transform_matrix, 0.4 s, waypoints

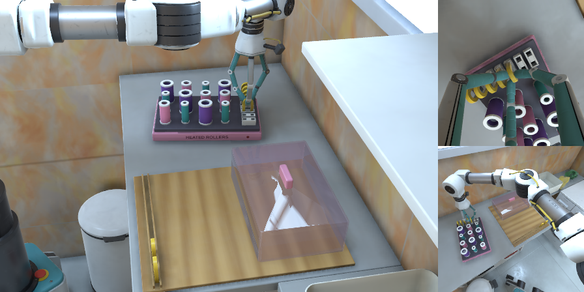R 659 -359 912, -1 1 -100, -97 24 1, 9, tips 0 -10 199, 10 6 200, -9 5 199. Base. Camera -328 -1226 1678, 58 57 -58, 71 -71 0
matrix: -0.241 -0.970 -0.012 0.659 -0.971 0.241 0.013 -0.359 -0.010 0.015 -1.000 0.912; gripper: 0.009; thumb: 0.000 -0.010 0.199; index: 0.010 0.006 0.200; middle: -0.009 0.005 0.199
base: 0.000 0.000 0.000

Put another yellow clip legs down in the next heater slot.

matrix: -0.241 -0.971 -0.013 0.659 -0.971 0.241 0.013 -0.359 -0.010 0.015 -1.000 0.912; gripper: 0.006; index: 0.010 0.006 0.199
